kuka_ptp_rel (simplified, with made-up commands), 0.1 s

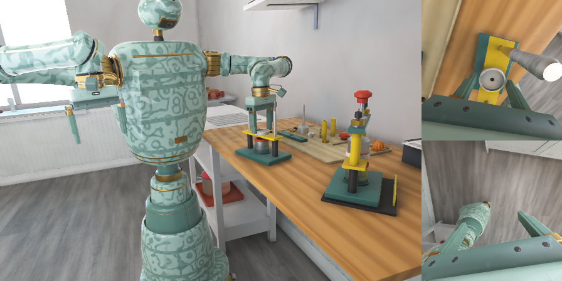R joints 135 81 -119 134 -116 113 -165, 327 -335 1080, 1 0 -100, 0 -100 0, 110. L joints 86 54 -85 125 118 -110 -77, 387 212 991, 2 0 -100, -7 -100 0, 65. Torso joints 353. Base. Camera 1056 -507 1241, -78 56 -28, 60 80 -7

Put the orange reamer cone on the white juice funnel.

R: PTP_REL {A1 -0.01, A2 -0.10, A3 0.03, A4 0.03, A5 0.05, A6 -0.03, A7 0.12}
L: PTP_REL {A1 1.46, A2 2.11, A3 0.84, A4 -0.05, A5 2.09, A6 -0.83, A7 -1.21}
L: GRIP(58.9)
